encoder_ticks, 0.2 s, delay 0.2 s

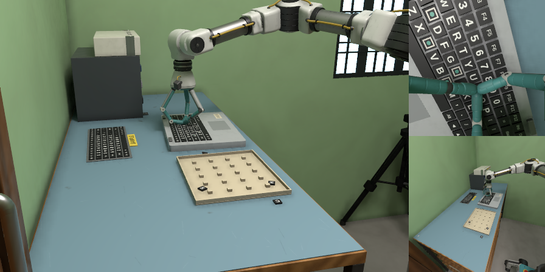R joints 115 61 -123 83 101 -76 68, 614 -520 2, 1 0 -100, 63 -78 0, 0, tips 0 -6 167, 6 4 167, -5 3 167. Torso joints 283. Base. Camera 796 733 415, -19 -93 -33, -98 20 0
3355,2746,653,2991,3197,1185,2827,0,0,-6,167,6,4,167,-5,3,167,283,0,0,2048

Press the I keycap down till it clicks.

3338,2743,653,2979,3200,1196,2817,0,0,-2,164,0,0,164,1,-1,164,282,0,0,2048
